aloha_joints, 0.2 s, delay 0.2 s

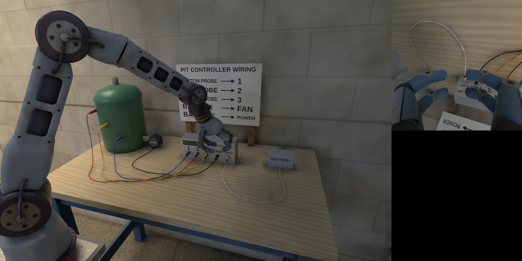R joints 40 20 106 1 29 -131, 775 -400 148, 33 -27 -91, 5 96 -27, 30, tips 19 -23 130, 18 23 131, -18 23 131, -18 -23 131. Torso joints 350. Base. Camera -7 -601 556, 87 33 -38, 33 -94 -6
[0.704, 0.355, 1.843, 0.012, 0.504, -2.281, 0.24, 0.019, -0.023, 0.130, 0.018, 0.023, 0.131, -0.018, 0.023, 0.131, -0.018, -0.023, 0.131, 0.350, 0.000, 0.000, 0.000]

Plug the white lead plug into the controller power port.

[0.706, 0.344, 1.858, 0.003, 0.498, -2.274, 0.24, 0.019, -0.023, 0.130, 0.018, 0.023, 0.131, -0.018, 0.023, 0.131, -0.018, -0.023, 0.131, 0.350, 0.000, 0.000, 0.000]
